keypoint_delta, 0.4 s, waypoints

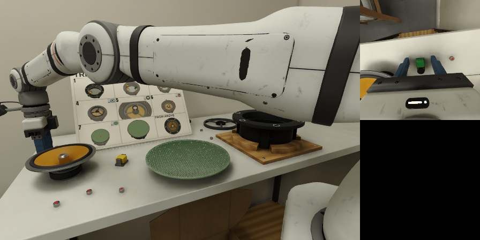R -422 254 555, 1 100 0, -35 1 94, 58. Camera 276, -1 27 96, 100 2 0

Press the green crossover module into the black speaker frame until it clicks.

R502478500493501499505500503
